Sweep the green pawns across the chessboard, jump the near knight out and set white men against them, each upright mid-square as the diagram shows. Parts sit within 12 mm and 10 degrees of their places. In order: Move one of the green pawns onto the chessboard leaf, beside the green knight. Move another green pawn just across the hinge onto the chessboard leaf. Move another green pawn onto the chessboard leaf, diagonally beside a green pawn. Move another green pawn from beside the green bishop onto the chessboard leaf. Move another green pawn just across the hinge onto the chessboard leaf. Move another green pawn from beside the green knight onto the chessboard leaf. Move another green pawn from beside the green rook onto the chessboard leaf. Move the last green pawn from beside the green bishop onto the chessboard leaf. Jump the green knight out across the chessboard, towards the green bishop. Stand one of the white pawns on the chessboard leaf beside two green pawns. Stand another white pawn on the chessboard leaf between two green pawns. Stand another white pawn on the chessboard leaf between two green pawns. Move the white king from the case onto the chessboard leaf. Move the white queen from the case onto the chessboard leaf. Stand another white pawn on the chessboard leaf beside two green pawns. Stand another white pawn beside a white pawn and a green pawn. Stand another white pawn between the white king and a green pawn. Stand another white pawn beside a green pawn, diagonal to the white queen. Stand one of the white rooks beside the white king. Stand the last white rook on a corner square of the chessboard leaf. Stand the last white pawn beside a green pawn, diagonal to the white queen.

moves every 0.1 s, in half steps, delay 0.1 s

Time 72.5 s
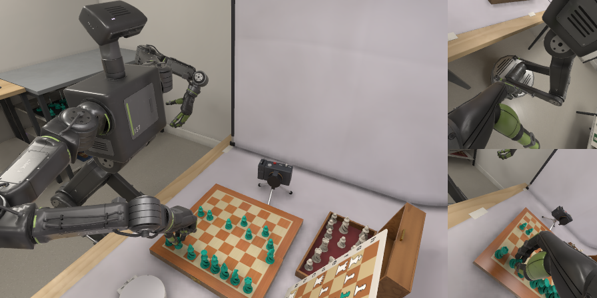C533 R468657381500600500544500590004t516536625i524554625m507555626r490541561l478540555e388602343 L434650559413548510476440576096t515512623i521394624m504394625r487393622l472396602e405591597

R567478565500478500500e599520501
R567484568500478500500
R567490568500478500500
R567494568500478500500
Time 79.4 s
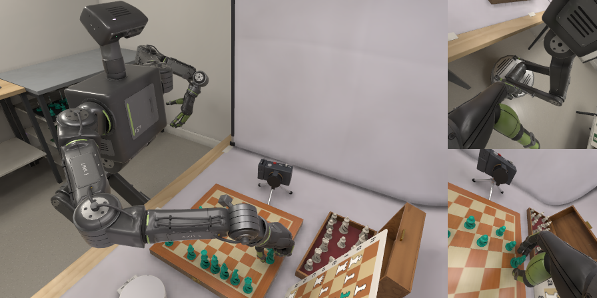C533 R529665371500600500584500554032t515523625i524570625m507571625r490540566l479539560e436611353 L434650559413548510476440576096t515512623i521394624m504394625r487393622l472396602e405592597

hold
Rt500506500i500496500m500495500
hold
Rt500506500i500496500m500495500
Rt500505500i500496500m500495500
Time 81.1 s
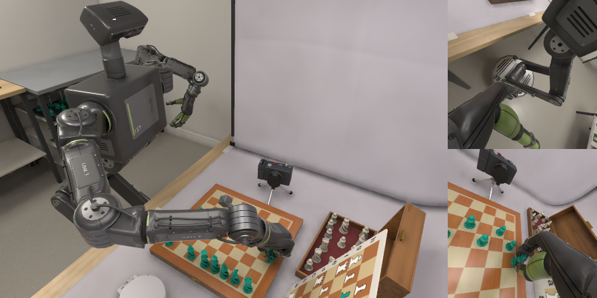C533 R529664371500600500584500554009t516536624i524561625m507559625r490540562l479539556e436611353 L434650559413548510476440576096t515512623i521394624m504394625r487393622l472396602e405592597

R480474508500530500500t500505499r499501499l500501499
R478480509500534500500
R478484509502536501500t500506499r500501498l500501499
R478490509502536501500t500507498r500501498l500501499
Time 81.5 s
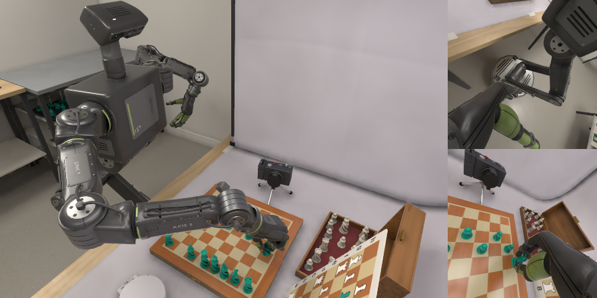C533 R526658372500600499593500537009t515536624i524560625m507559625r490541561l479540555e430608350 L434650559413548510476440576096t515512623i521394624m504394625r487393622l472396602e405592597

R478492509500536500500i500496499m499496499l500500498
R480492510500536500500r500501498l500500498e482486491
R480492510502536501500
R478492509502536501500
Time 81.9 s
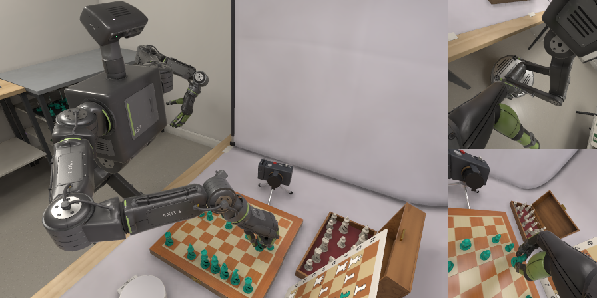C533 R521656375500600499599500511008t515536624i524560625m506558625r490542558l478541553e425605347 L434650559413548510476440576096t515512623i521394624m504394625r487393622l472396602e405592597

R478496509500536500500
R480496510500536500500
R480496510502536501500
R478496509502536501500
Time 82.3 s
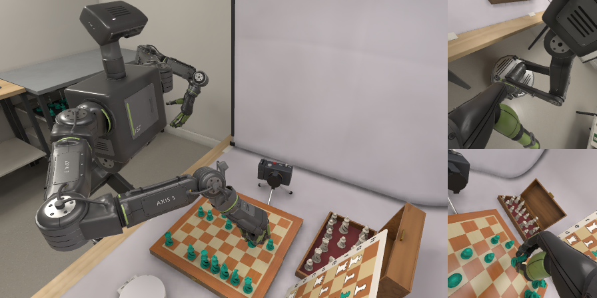C533 R516655377500600500599500484008t515536624i524560625m506558625r490542557l478541552e423605347 L434650559413548510476440576096t515512623i521394624m504394625r487393622l472396602e405592597

R478496509500538500500
R480496510500536500500
R480496510500536500500
R480496510500536500500t501505499i499497499m500498499e519496507
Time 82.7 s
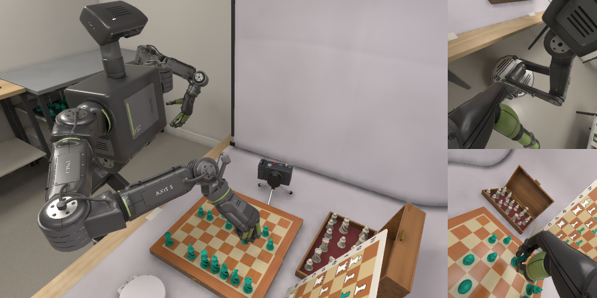C533 R512654379500600500591500458008t515536624i524560625m506558625r490542557l478541552e424606347 L434650559413548510476440576096t515512623i521394624m504394625r487393622l472396602e405592597

R480496508500536500500t501504499r500500501l501500501
R480498508501536503500t501505499
R478500509501536503500
R478500509500536500500
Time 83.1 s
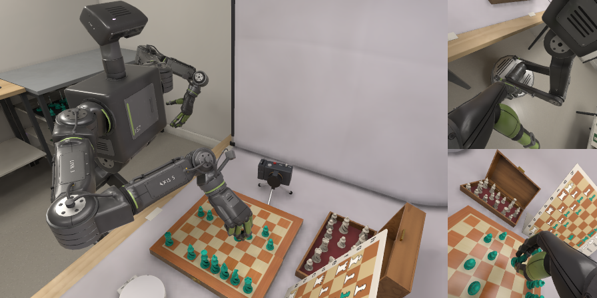C533 R507653381500600500576500435008t515536625i524560625m506558625r490542558l479541553e428606348 L434650559413548510476440576096t515512623i521394624m504394625r487393622l472396602e405592597

R480498510500536500500r500500501l500500501
R480498508501536503500
R480500508501536503500t500505498e527500513
R479500508500536500500t500506498e525492512
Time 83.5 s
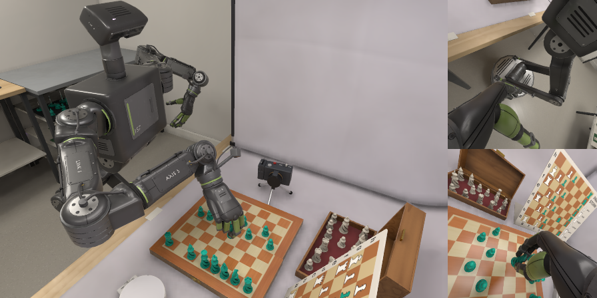C533 R502653383500600500556500417008t516536625i524560625m506558625r490542559l479541554e433607351 L434650559413548510476440576096t515512623i521394624m504394625r487393622l472396602e405592597

R479500508500534500500i499496499r500500499l500500499e523488511
R478500509502534501500t500504499i499497499e523484511
R480500510502536501500e525482512
R480502508499536502500t500505499l501500501e525482512
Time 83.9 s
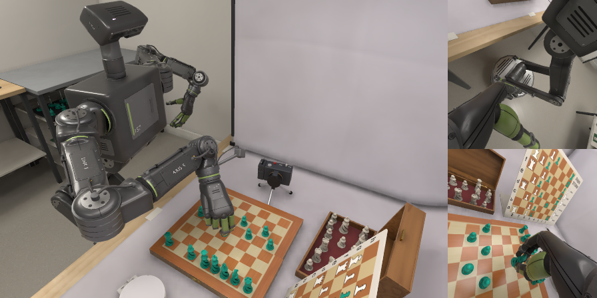C533 R497653385500600500532500405008t515536624i524560625m506558625r490542559l478541553e437605353 L434650559413548510476440576096t515512623i521394624m504394625r487393622l472396602e405592597

R480502508499536502500r500500501e525470512
R480502508502536501500e522462510
R479502508502536501500e521460512 Le500498500
R479504508500536500500e521466512
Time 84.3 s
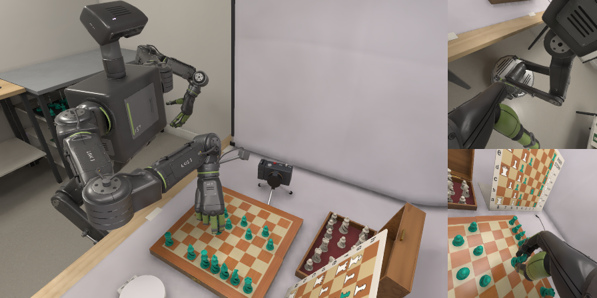C533 R493653387500600500506500400008t515536625i524560625m506558625r490542559l479541554e443599355 L434650559413548510476440576096t515512623i521394624m504394625r487393622l472396602e405591597

R479504508500536500500e518474513 Le500498500
R479506508502536501500e515480511
R479510508502536501500e513488510
R481514507500534500500e513488510
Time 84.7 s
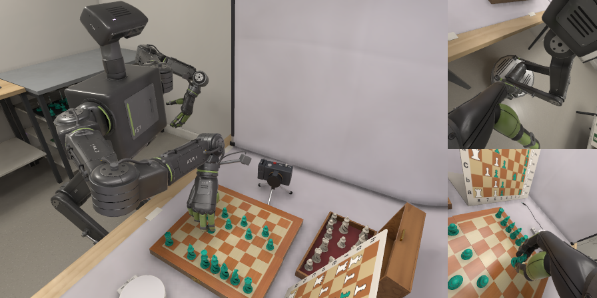C533 R488655389500600500479500402008t515536625i524560625m506558625r490542560l479541554e446593358 L434650559413548510476440576096t515512623i521394624m504394625r487393622l472396602e405591597

R484520506499528502500e513492510
R492512503502516501500e506494505
R496506500502506501500
R499500497
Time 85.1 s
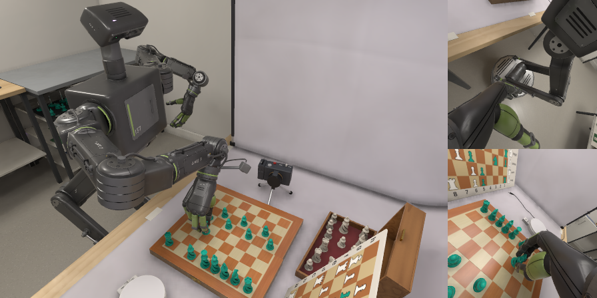C533 R485658391500600500460500408008t515536625i524560625m506558625r490542560l479541554e448591360 L434650559413548510476440576096t515512623i521394624m504394625r487393622l472396602e405591597

hold
R501500498
R500510500
R497522501e506498505
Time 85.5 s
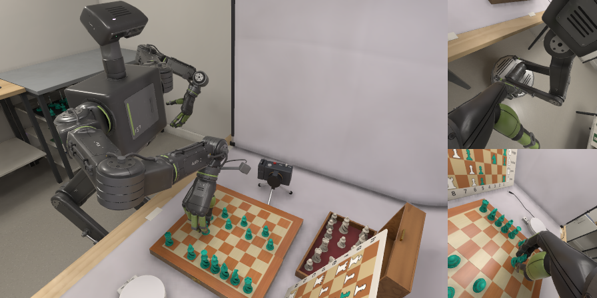C533 R485658391500600500459500409008t515536625i524560625m506558625r490542560l479541554e448591360 L434650559413548510476440576096t515512623i521394624m504394625r487393622l472396602e405591597

R498526499e506494505 Le498506499
R501522498e506494505
R500518500e505496504
R500510500t500503499i500498499m500499499e505490504
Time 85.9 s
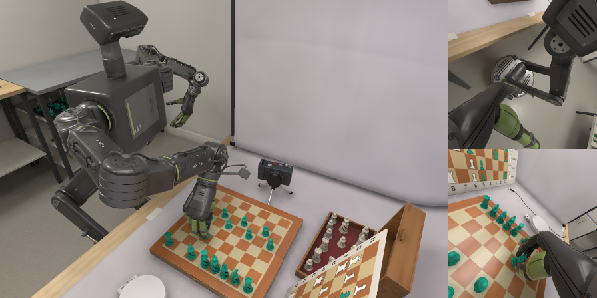C533 R484663391500600500459500409008t515536625i524560625m506558625r490542560l479541554e450591361 L434650559413548510476440576096t515512623i521394624m504394625r487393622l472396602e405592597

Rt500501500i500499500m500499500e505488504
R501500498t500499500i500501500m500501500
Rt500497500i500503500m500503500
Rt500495500i500505500m500505500
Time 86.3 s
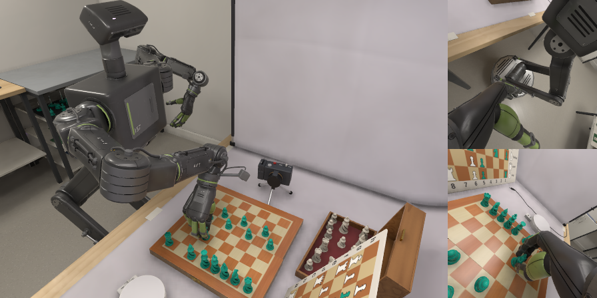C533 R485664391500600500459500409010t515535625i524561626m506559626r490542560l479541554e451589361 L434650559413548510476440576096t515512623i521394624m504394625r487393622l472396602e405591597

Rt500488500i500512500m500512500r500499503l500500502
Rt500490500i500507500m500509500r500499504
Rr500499504
Rt500498500r500499503l500500502
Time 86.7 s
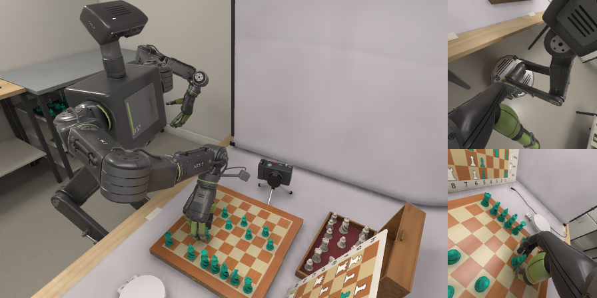C533 R485664391500600500459500409030t515525625i524571625m506569625r490541562l479541556e451589361 L434650559413548510476440576096t515512623i521394624m504394625r487393622l472396602e405591597

hold
Rm501500500r500500502
Rl500499501
hold
Rl500499501
hold
R499496497e501488503
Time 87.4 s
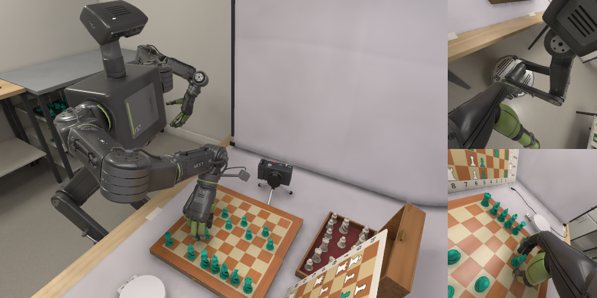C533 R485664391500600500459500409033t515523625i524571625m507570625r490540566l478540559e451589361 L434650559413548510476440576096t515512623i521394624m504394625r487393622l472396602e405591597

R501472498l501500501e501458507
R503446499500498500500t500502499i500499500m500499500e497434510
R513426491499488497500t501507499i499498500m500498500r500500499l501500500e487430505
R526418482497478496500t500504500i500496500m500497500r499500500e480424506
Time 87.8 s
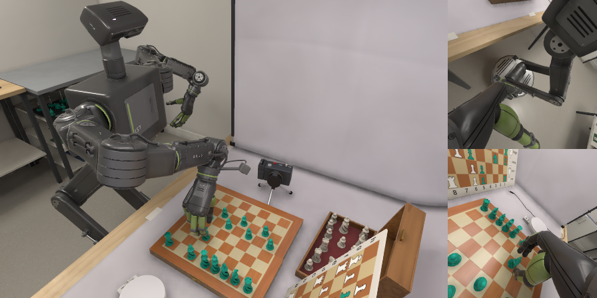C533 R485657391500600500461500408031t515524624i524570625m507570625r490541566l479539559e450581363 L434650559413548510476440576096t515512623i521394624m504394625r487393622l472396602e405592597

R536424475496472494500t500504499i500498499m500498499r500500499e475436501
R542436473497468492500t500499500i500499500m500499500r500499500e471456495
R542446471497464492500t500499500m500499500e469470490
R542452471497464492500l500500501
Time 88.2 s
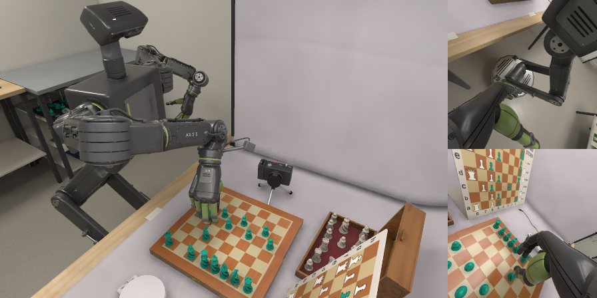C533 R493642386505600498482499402025t515528624i524567625m507567625r490540566l479539559e445568363 L434650559413548510476440576096t515512623i521394624m504394625r487393622l472396602e405592597

R541458469498466490500i500499500
R543466470500466491500r500501500
R537486473500468491500
R531502477499474493500
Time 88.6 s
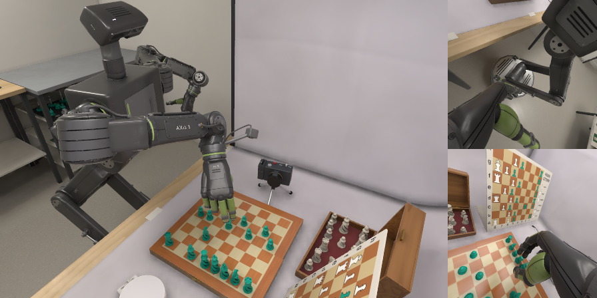C533 R503633380512599500508499400025t515527624i524567625m507567625r490540566l479539560e439565360 L434650559413548510476440576096t515512623i521394624m504394625r487393622l472396602e405592597

R518508486500484496500
hold
hold
hold
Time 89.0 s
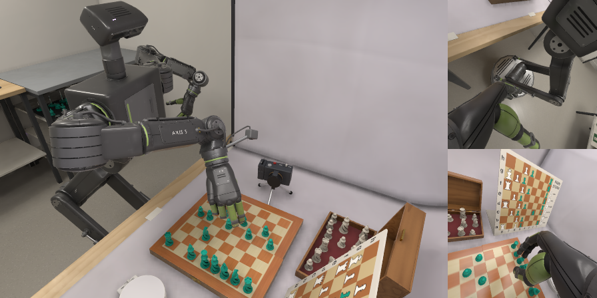C533 R506635378514599501518498402025t515527624i524567625m507567625r490540566l479539560e436567357 L434650559413548510476440576096t515512623i521394624m504394625r487393622l472396602e405592597

hold
B501500500
B509501500
B523503500
B538506500
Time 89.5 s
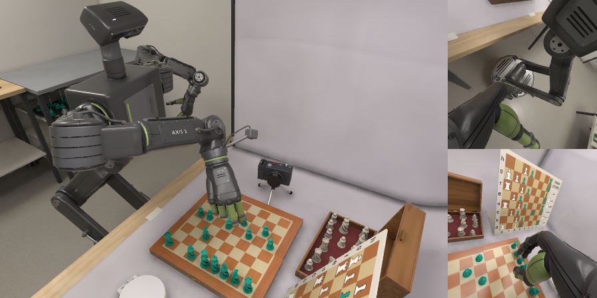C533 R506634378515599501518498402025t515527624i524567625m507567625r490540566l479539560e437567357 L434650559413548510475440576096t515512623i521394624m504394625r487393622l472396602e406592597

R515506496 B548507500
B553508499
B550507499
B543506500
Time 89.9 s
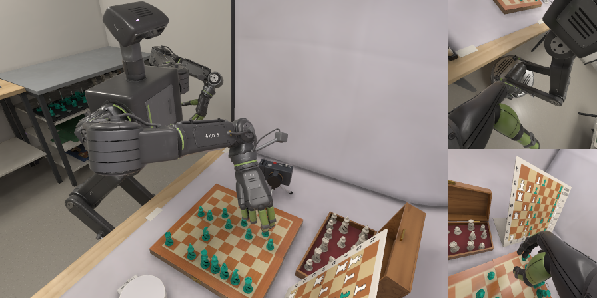C533 R527635373514599501518499402025t515527624i524567625m507567625r490540566l479539560e456567353 L455650555413548510476440576096t515512623i521394624m504394625r487393622l472396602e426592594

B529504500
B513502500
hold
hold
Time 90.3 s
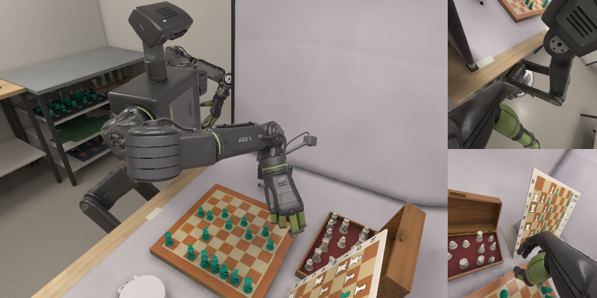C533 R540635371514599501517499402025t515527624i524567625m507567625r490540566l479539560e469567350 L468650552413548510476440576096t515512623i521394624m504394625r487393622l472396602e438592590

hold
hold
hold
hold
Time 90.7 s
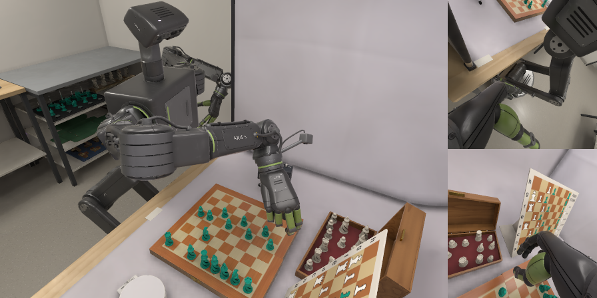C533 R538634371514599501517498402025t515527624i524567625m507567625r490540566l479539560e469567350 L466650552413548510476440576096t515512623i521394624m504394625r487393622l472396602e438592590

hold
hold
R520488505503498508500
R543482512506494516500
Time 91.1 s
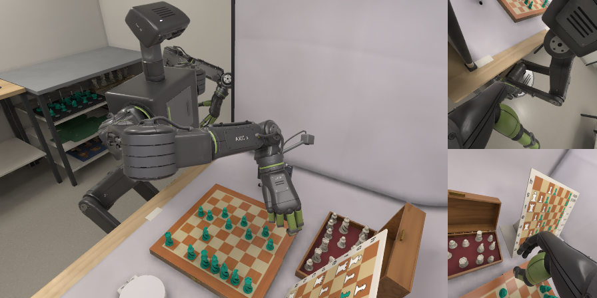C533 R539634371514599501517498402025t515527624i524567625m507567625r490540566l479539560e469567350 L467650552413548510476440576096t515512623i521394624m504394625r487393622l472396602e438592590

R566498520508490521500
R579524524509486527500
R581544525509486528500
R573554524508488526500
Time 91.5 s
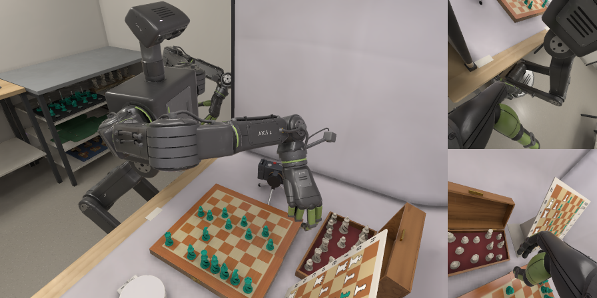C533 R551635375499600507524507403025t515527624i524567625m507567625r490540566l479539560e481568358 L467650552413548510476440576096t515512623i521394624m504394625r487393622l472396602e438592590

R552556516506490516500
R530548508503494508500e535528530
R513528502501498503500
hold
